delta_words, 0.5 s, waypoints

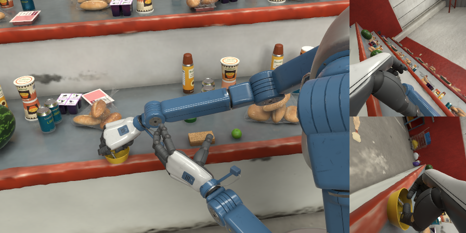R -303 932 1154, -40 82 42, -84 -14 -53, 4, tips 24 48 154, 25 85 157, 9 62 105, -14 57 94, -31 56 82. L 6 685 927, 3 -14 99, 96 26 1, 136, tips 21 15 175, 30 -148 177, 6 -149 178, -18 -150 173, -40 -147 146. Camera 963, -2 55 83, 100 4 0

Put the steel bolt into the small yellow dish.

R right 1 up 21 near 1t500499500i500499500m500500500r500499500l500500502 L tipaway 0
